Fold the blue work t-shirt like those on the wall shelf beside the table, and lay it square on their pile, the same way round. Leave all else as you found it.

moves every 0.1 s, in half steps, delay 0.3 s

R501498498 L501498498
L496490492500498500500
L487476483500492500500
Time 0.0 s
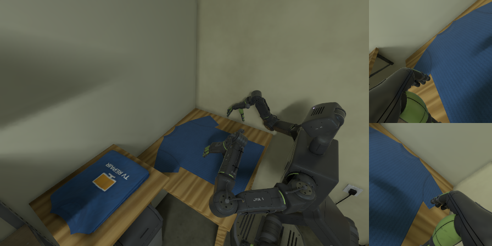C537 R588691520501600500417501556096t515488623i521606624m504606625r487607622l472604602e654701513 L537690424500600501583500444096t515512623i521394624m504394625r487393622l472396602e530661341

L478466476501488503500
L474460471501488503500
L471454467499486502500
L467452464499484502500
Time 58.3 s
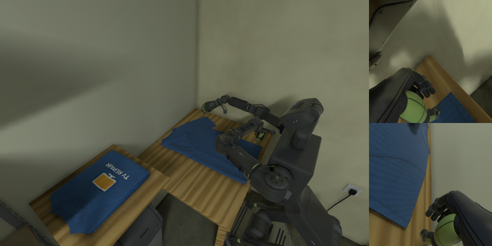C537 R543720584480582554404495473026t515526624i521568626m504567625r487567622l473570609e634683522 L628720491500600500430500428026t515474624i521433626m504433625r488432622l472430609e548670429

hold
hold
R501496496
hold
R502496494
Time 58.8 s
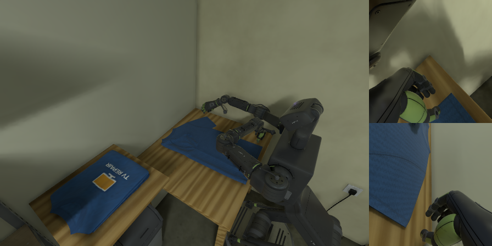C537 R543720585480582554404495473026t515526624i521568626m504567625r487567622l473570609e634683522 L628720491500600500430500428026t515474624i521433626m504433625r488432622l472430609e549670430

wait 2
R501496498
R501506496 L501508498
R501524492501500498500 L501526498
R501538490 L501538496e501542496
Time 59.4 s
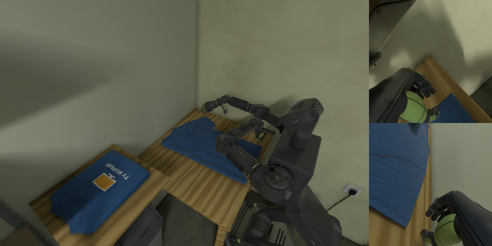C537 R543720584480582554404495473026t515526624i521568626m504567625r487567622l473570609e634683522 L628720491500600500430500428026t515474624i521433626m504433625r488432622l472430609e549670430

R501540490501500498500 L499540496e506560496
R501534490 L499534497e506556494
R500524494 L499524497e508540496
R501514496 L499516496e505524497
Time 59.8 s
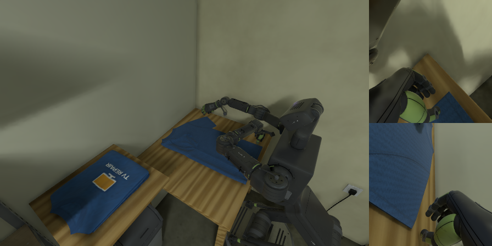C537 R543725583481582554404496473026t515526624i521568626m504567625r487567622l473570609e634685522 L628725491500600500430500428026t515474624i521433626m504433625r488432622l472430609e549674430

R501508496 L501510496
R501502498 L501504498
hold
hold
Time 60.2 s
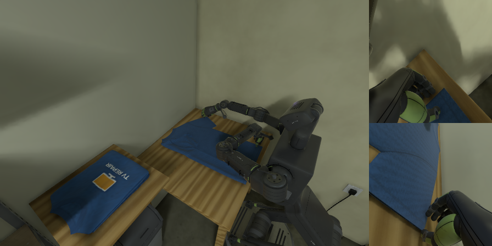C537 R543731583482582554404496473026t515526624i521568626m504567625r487567622l473570609e634688521 L628731490500600500430500428026t515474624i521433626m504433625r488432622l472430609e550683428

hold
R499502496t500505500i500494500m500495500r500495500l500495500 L499502496t500496500i500506500m500505500r500506500l501505500
R497502495 L496504494
R495502496t500505500i500494500m500495500r500494500 L494504494t500496500i500506500m500505500r500506500l500505500
R497502497t500504500i500493500m500495500r500494500l500496500 L494504494t500496500i500507500m500505500r500506500l500504500
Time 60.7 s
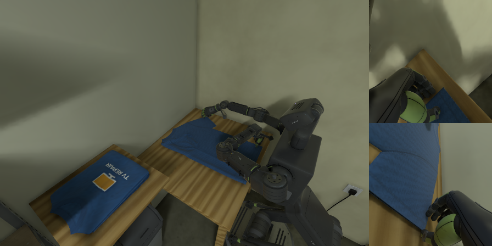C537 R543732583481582554404496473026t515526624i521567626m504567625r487567622l473570609e634688521 L628732490500600500430500428026t515474624i521433626m504433625r488432622l472430609e550684428

R497502497t500504500i500494500m500495500r500494500l500496500 L496504492t500497500i500506500m500505500r500506500l500504500
R497502497t500504500i500493500m500495500r500494500l500496500 L494504492t500497500i500507499m500505500r500506500l500504500
R495502496t500505500i500492499m500495500r500494500l500496500 L494504492t500496500i500508499m500505500r500506500l500504500
R497504497t500505500i500492499m500495500r500494500l500496500 L494504494m500505500r500506500l500504500
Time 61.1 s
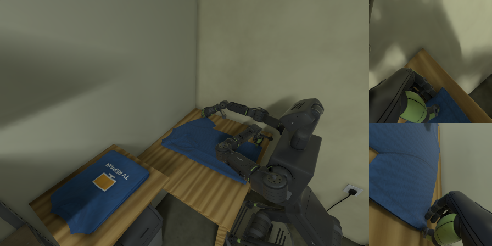C537 R542732582481582554404496473013t515532624i521561626m504560625r487560622l472564609e633688520 L627732490500600500430500428014t515469624i521440626m504439625r488440622l472437609e549684428

R499504497t500505500i500492499m500495500r500494500l500496500 Lt500497501i500506500m500505500r500506499l500504500
Rt500505500i501493499m500494500r500494500l500496500 Lt500497501i500506499m500505500r500506499l500504500
Rt500506500m500494500l500496500 Lt500496500m500506499l500504500
Rt500508499i500497499m500495500l500496500 L499504497i500506498m500506499l500504500
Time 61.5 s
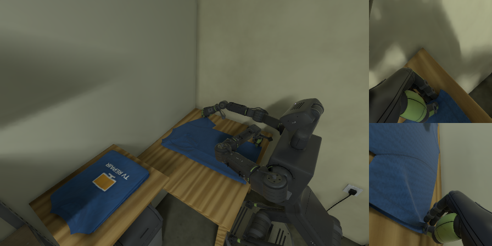C537 R540732582481582554404496473001t515537625i521554626m504554626r487552622l472559609e632688520 L626732489500600500430500428003t515464624i521447626m504445626r488448622l472442609e548684427

Rt501509497i499494498m500498499l500493500 Lt500492498i499507498m500502499l500506500
Rt502521492i498487495m500496497 Lt501481493i498512495m500504497
Rt504531486i498481492m501494496 Lt503471487i497518492m500507495
Rt505534484i498479491m501493496 Lt504468485i498520491m500509495
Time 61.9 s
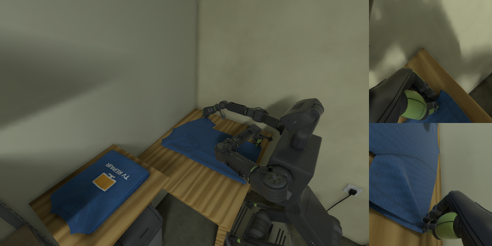C537 R540732582481582554404496473000t515538626i521552626m504548626r487548622l472554609e631688520 L626732489500600500430500428000t515464625i522448626m504450626r488453621l472447609e548684427

Rt505533484
R503502499 Li496519491
Li497520491
hold
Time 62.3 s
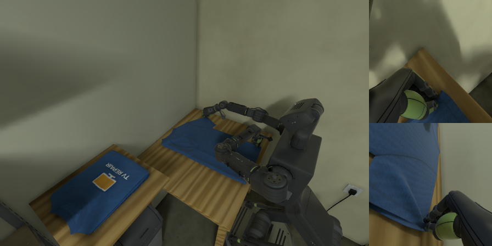C537 R540732582481582554404496473000t513541625i521551626m504546624r487547622l472549609e631688520 L626732489500600500430500428000t515461624i522448626m503451624r488453621l472451609e548684427

hold
Lm502506497
Lm502507497
R503500499 Lt503470486
R503492499501498498500 L499496496
R503482497503498497500 L499490496503500499500
R500472494503496499500t506528487i498482492m500494497 L499488496
R497466491503496499500t504520492i499486494m500496498 L500486494503500497500
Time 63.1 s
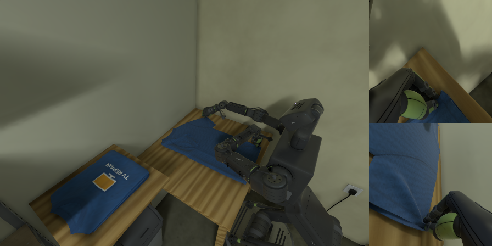C537 R540732582481582554404496473000t513542624i521551626m504547625r487547622l472549609e631688520 L626732489500600500430500428000t516461624i523448626m503451625r488453621l472451609e548684427

R494460487504494499500t504515495i499489496m500497499 L499484491505500497500
R493456483505494497500e502478507 L497482491505500497500
R490454478505494497500t503513495i498492497m501495498e502476507 L495480490505500497500
R486452472505492497500t504516493i497490495m502494496 L494480487506500496500
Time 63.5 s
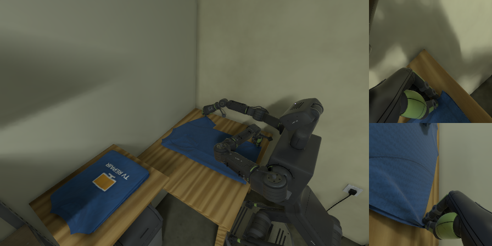C537 R540726581481581555405498470000t514547623i522546624m503548625r487547622l472549609e632686521 L626730488501600502430502429000t516460624i523448626m503451625r488453621l472451609e546683426

R483452467505492497500t505519492i497488495m502493496 L492480485
R480452464505492497500t502496501i499504501m501501499r500503500l501504500 L491480482503500497500
R477450459505492497500t504504499i501499500m500497498 L490480480505500497500
R475450454505492497500t504503499i500499499 L490480480505500497500
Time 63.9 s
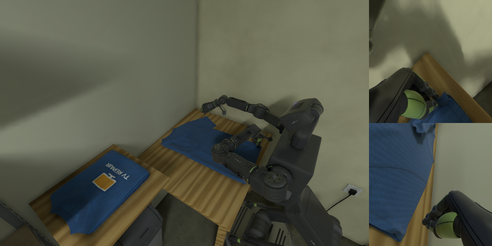C537 R537717577479579557407501464000t512548623i520547624m504550626r487547622l472549609e633681522 L625726486504600506430507429000t516460624i523448626m503451625r488453621l472451609e543683424

R472452451505494497500t503506497i500496498 L488480479505500497500
R470454448505494497500t502499500i501500500m500498499 L488482477505500497500
R467452445505492497500t502497500i501501501m500499499 L487482475506500496500
R467454441505492497500t501498500 L485482474
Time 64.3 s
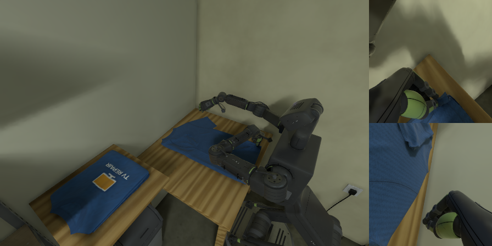C537 R532707568477577559409505459000t512548623i521549625m504552626r487550622l473553609e631677522 L622722483506599509431511429000t516460624i523448626m503451625r488453621l472451609e539683421

R465456438505492497500t501498500 L485482474503500497500
R463458438505492497500t501498500i500501500e468474490 L484484472505500497500
R461460437505492497500t501499500m500499500e466472487 L484486472505500497500
R463462433505492497500i501502501 L484484472505500497500
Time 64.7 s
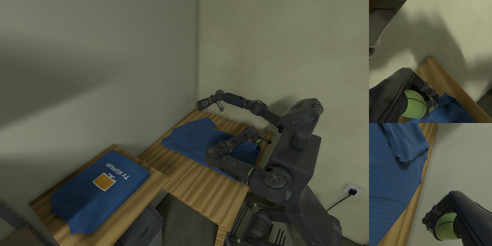C537 R525698558476576560411508455000t513546622i523549625m503552626r487550622l473553609e626673521 L620718479508599512431514429000t516460624i523448626m503451625r488453621l472451609e534683417

R461466431505492497500t501500500 L485484470506500496500
R463470438505494497500 L484488472
R477480461t500499500i501503501 L491494482503500499500
R494492486 L498496493
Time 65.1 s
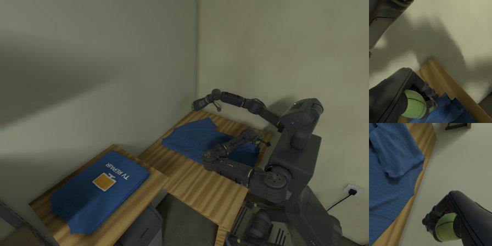C537 R515689543474574562414512450000t512545622i523548625m503551626r487550622l473553609e619668519 L616715472511598516431519430000t516460624i523448626m503451625r488453621l472451609e529683411

R503498499
Rt500499500m499500500
hold
hold
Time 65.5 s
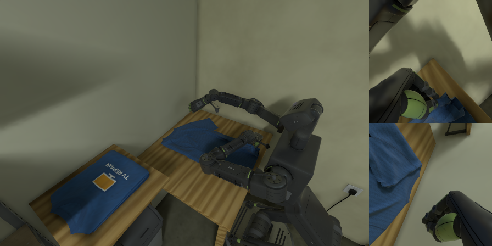C537 R511686536473573563415513448000t513545622i524550626m503551626r487550622l473553609e614666516 L614714469512598518432522430000t516460624i523448626m503451625r488453621l472451609e526684408

R499498496 L499500496
R499498497m501500500 L499500496
R499498497
hold
Ri499500500
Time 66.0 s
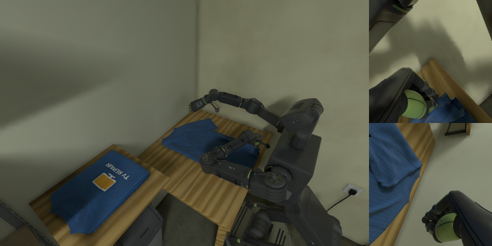C537 R511686537473573563415513448000t513545622i524551626m502551626r487550622l473553609e614666516 L614714470512598518432521430000t516460624i523448626m503451625r488453621l472451609e526683408

Ri499499500
R505502504499500502500t499498501i500501501m500501500r500502500l499502501 L504500501
R515508518497502501500t499489502i501508501m499509501r500510500l499508501 L508502509497500501500
R524516531495504503500t499479501i500518501m500517500r500516501l499517501 L512506516
R527518534493506502500t500478501i500519501m500518500r500518500 L515508519497500503500
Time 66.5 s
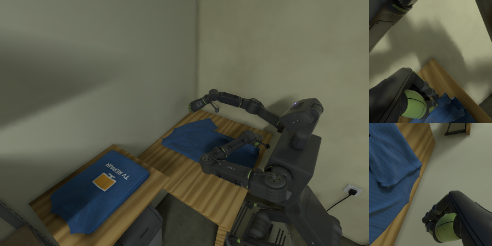C537 R511686537473573562415513448000t513545622i523551626m503552626r487550622l473553609e614666516 L614714469512598518432521430000t516460624i523448626m503451625r488453621l472451609e526684408

R527520534491506501500t501485500i499515499m501513499l501509500 L515508519497500503500
R526522536491508501500i499509499r500507499l501507499 L515508519497500503500
R529524539492508504500t502498501i499503499 L514510521497500503500
R530528537492506504500t501500501i499501499 L516512522495500503500
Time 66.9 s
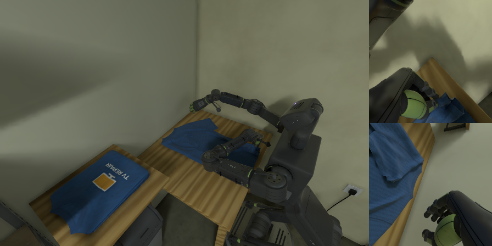C537 R516690543474576560414510451028t512525623i523567627m503569626r487567622l472569610e618668518 L616716473510598515431518430000t516460624i523448626m503451625r488453621l472451609e529683411

R532530538491508503500 L518514523495500503500
R532530538491508501500t501501500m500499500 L518516523497500503500
R532530538491506501500e523512507 L516518522497500503500
R533534536491506501500t501501500i499499500e525510508 L515518519495500503500
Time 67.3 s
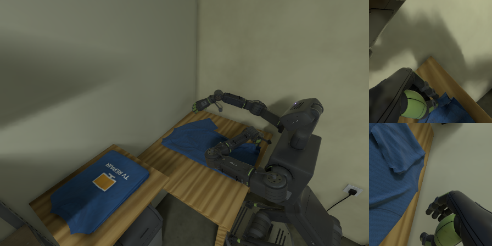C537 R522697552475579556411504455036t514521624i522572626m504572626r487572622l473574609e624672520 L620719479508599512431514429000t516460624i523448626m503451625r488453621l472451609e533683416

R533534534493504502500 L512516516495500503500
R531534533493502502500 L510514514497500503500
R531536529494500500500 L510512509497500503500e517494514
R531536527494500498500 L506510508497498503500
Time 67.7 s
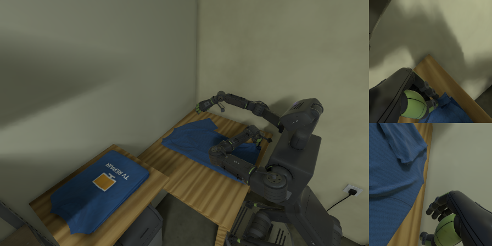C537 R530705560477582552409500459035t514522624i521572626m504571626r487572622l473574609e630675522 L623723484506600508430510429000t516460624i523448626m503451625r488453621l472451609e539684421

R530534524494500498500 L506508506
R529532522496500501500 L504508506497500501500
R527532519496500501500 L503506503
R526530517496500501500 L502504501497500501500
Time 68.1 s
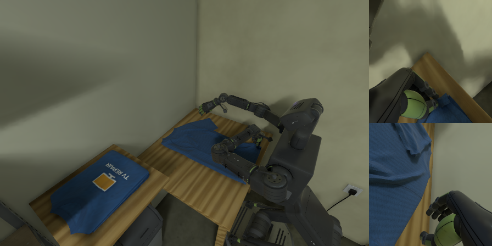C537 R536713567477585548409498460034t515522624i521571626m504571626r487572622l473574609e634679523 L625726486503600505431506428000t516460624i523448626m503451625r488453621l472451609e543683424

R517520512 L503502499
R510508503
hold
hold
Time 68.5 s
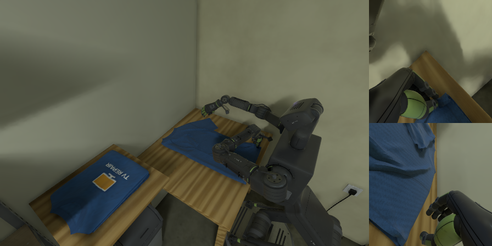C537 R542720572477586545409496460034t515522624i521571626m504571626r487572622l473574609e637683523 L625728487503600503431504428000t516460624i523448626m503451625r488453621l472451609e544683425

R499496497
hold
hold
hold
hold
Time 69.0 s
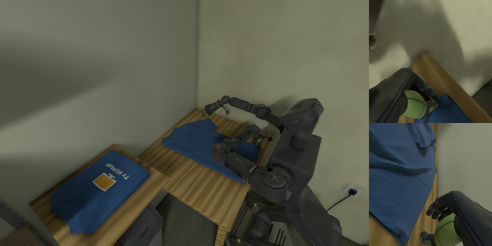C537 R543721572477586545409496460034t515522624i521571626m504571626r487572622l473574609e637683523 L625728487503600503431504428000t516460624i523448626m503451625r488453621l472451609e545683425

R504514499498500499500
R506532502
R506538502
R506534500
R504524499
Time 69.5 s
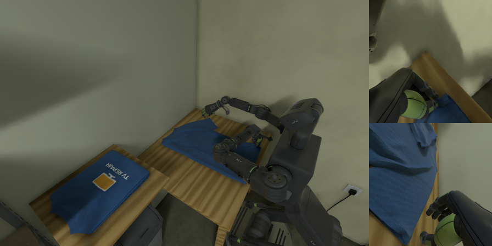C537 R543724573477587544409496460034t515522624i521571626m504571626r487572622l473574609e637684523 L625728487503600503431504428000t516460624i523448626m503451625r488453621l472451609e545683425

R503518497
R501510496
R501506498
R501502498
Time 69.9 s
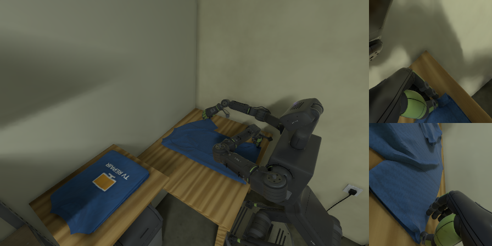C537 R544730573477587544409496460034t515522624i521571626m504571626r487572622l473574609e637687522 L625728487503600503431504428000t516460624i523448626m503451625r488453621l472451609e545683425

hold
Ri501501500
R501500498500500500500
hold
R501502496t500505500i500495500m500494500r500495500l500495500
R499502496
R497504495i500495500m500494499r500495500l500495500
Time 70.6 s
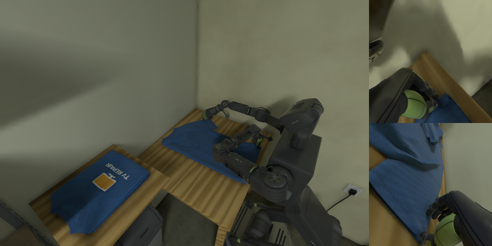C537 R544732573476587544409496460034t515522624i521571625m504571626r487572622l473574609e637688521 L625728487503600503431504428000t516460624i523448626m503451625r488453621l472451609e545683425

R497504495t501504500i500494500m500494500r500495500l500495500
R499504497t501504500i500495500m500494500r500495500l500495500
R497504497t500504500i500495500r500495500l500495500
R497504495t500504500i500494500m500494500r500495500l500495500
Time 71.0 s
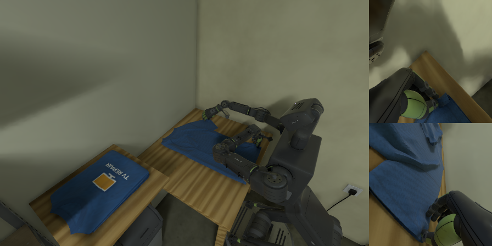C537 R543732573476587544409495459024t515527624i521566625m504565625r487567622l472569609e637689521 L625728487503600503431504428000t516460624i523448626m503451625r488453621l472451609e545683425

R497504495t500504500i500494500m500494500r500495500l500495500
R497504495t500504500i501494500m500494500r500495500l500495500
R497504497t500504500i501493499m500494499r500495500l500495500
R497506497t500505500i501493499m500494499r500494500l500495500
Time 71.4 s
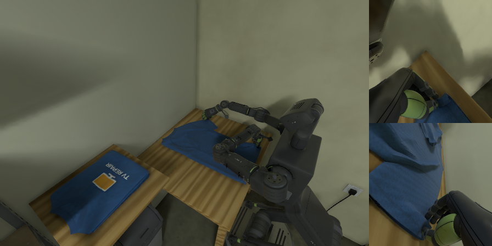C537 R542732572476587544409495460013t515531624i520561626m504558626r487560622l472562609e636689521 L625728487503600503431504428000t516460624i523448626m503451625r488453621l472451609e545683425

R499506496t500505500i500493500m500494500r500494500l500495500
R501506496t500505500i500494500m501495500r500494500l500494500
Rt500506500i500494499r501494500l500494500
Rt500507499i500494498
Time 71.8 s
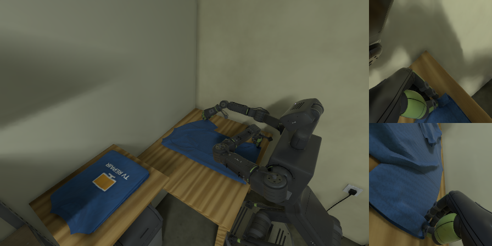C537 R540732572476586544409495459002t515536625i521554626m503551625r487554622l472556609e634688521 L625728487503600503431504428000t516460624i523448626m503451625r488453621l472451609e545683425

R503506497t500506499i500496499m500498499l501497500
Rt501516494i499490496m500494497
Rt503527489i498484494m500491496
Rt504534484i498480491m501489494
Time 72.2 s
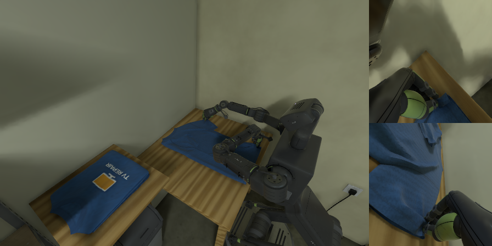C537 R540732572476586544409495460000t515537626i521552626m504549626r488547622l472550609e634688521 L625728487503600503431504428000t516460624i523448626m503451625r488453621l472451609e545683425

hold
hold
hold
R502502501
R502498501
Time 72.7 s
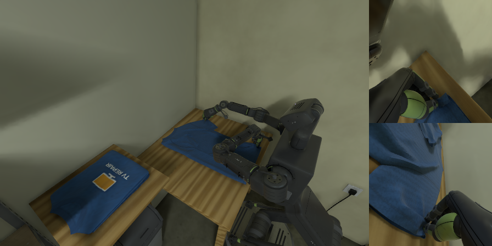C537 R540732571476587544409495459000t514538625i520551626m502547625r488547622l473549609e634688521 L625728487503600503431504428000t516460624i523448626m503451625r488453621l472451609e545683425

R499494502
R497488503
R495484503t504530487i499482492m502493496
R493482502t503522492i499486495m502495498
R492482504502500501500t502517494i500489496m502496498
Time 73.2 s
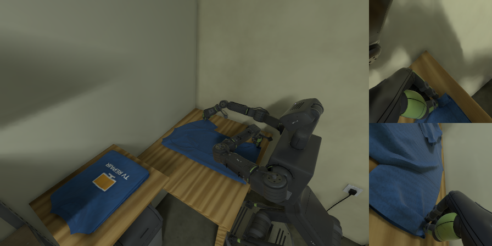C537 R540732572476587544409496459000t514538625i520551626m502547625r488547622l473549609e634688521 L625728487503600503431504428000t516460624i523448626m503451625r488453621l472451609e545683425

R491482508504500501500
R489482509504500501500i500489496
R487484508504500501500
R487486508504502501500i498489496
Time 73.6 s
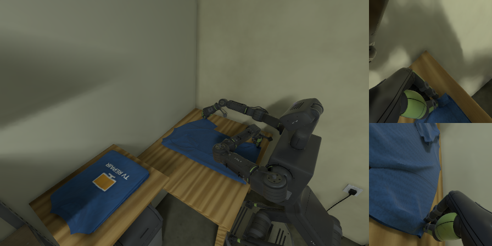C537 R539728574476586545409496459000t515538625i521551626m503547626r488547622l473549609e631686520 L625728487503600503431504428000t516460624i523448626m503451625r488453621l472451609e545683425

R489488507
R495492503502500501500
hold
hold
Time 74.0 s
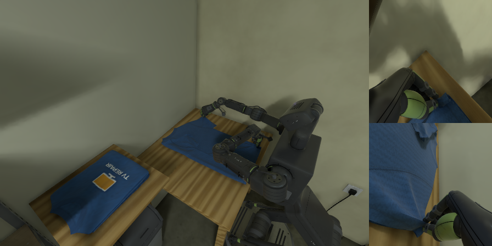C537 R536726577476585547408496460000t515538625i521551626m504547626r488547622l473549609e627684519 L625728487503600503431504428000t516460624i523448626m503451625r488453621l472451609e545683425

hold
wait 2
R497484491505494497500 L499498496505500497500
R491470482509490497500 L499494491508500496500
R488462477511490497500 L495490488508500496500
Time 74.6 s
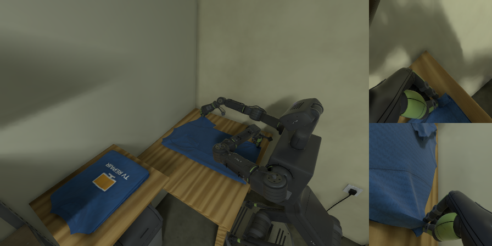C537 R535725577476585547408496460000t515538625i522551626m504547626r488547622l473549609e625684519 L625728487503600503431504428000t516460624i523448626m503451625r488453621l472451609e545683425

R489460475507492498500 L494484487505500497500
R488458471505494497500e503480505 L494482486505500497500
R483456467507494498500e501478504 L493480483505500497500
R480456464507494498500 L489480482503500497500
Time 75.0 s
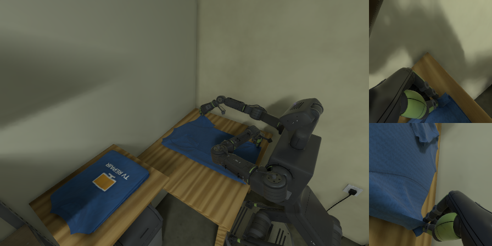C537 R533720574474582551411501454000t515538625i522551626m504547626r488547622l473549609e626682520 L625727486505600508431509428000t516460624i523448626m503451625r488453621l472451609e542684423

R477456459505494497500 L490480480503500497500
R475456454505492497500 L488480479505500497500
R473456453505492497500 L488480477505500497500
R472458451507494498500 L487482475505500497500
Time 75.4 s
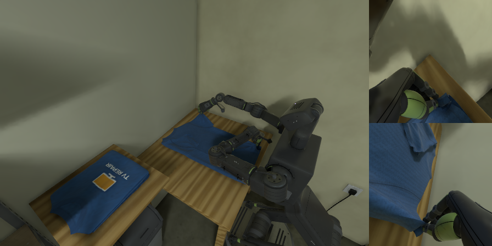C537 R529711568473581553413504450000t515538625i522551626m504547626r488547622l473549609e626678520 L623723483507599511431513429000t516460624i523448626m503451625r488453621l472451609e539684421

R472460449507494498500 L487482475
R470460444507494498500 L485482474503500497500
R468462443505494497500 L485484474505500497500
R466464443505494497500 L484484472505500497500
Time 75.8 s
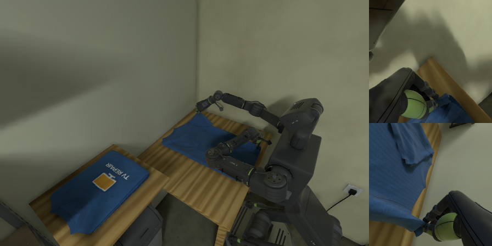C537 R523702558472579555416508446000t515538625i522551626m504547626r488547622l473549609e623674520 L620719479509598515431517429000t516460624i523448626m503451625r488453621l472451609e534684417

R467466441507494498500e475476488 L484484472503500497500
R467468441507494498500 L485486470503500497500
R467474441505492497500 L485488470505502497500
R465492440505492497500 L484496472505502497500
